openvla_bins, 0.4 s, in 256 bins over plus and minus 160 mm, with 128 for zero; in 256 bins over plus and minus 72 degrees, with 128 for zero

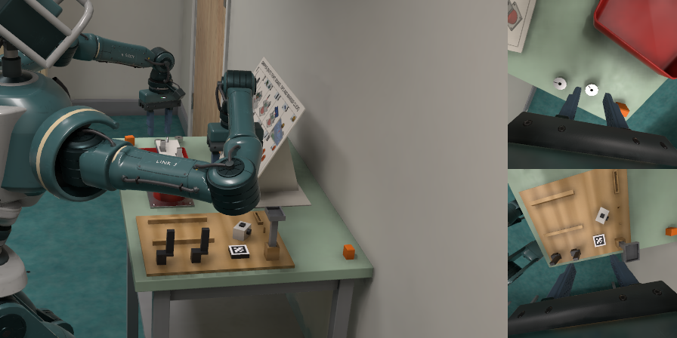R -46 20 1746, -7 91 41, 97 -3 23, 64. L -272 -112 2351, -7 92 40, -86 15 -50, 41. Base. Camera 930, 7 -91 -41

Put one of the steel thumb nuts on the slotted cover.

128 128 128 128 128 128 146 127 140 135 129 126 126 96 128 128 128
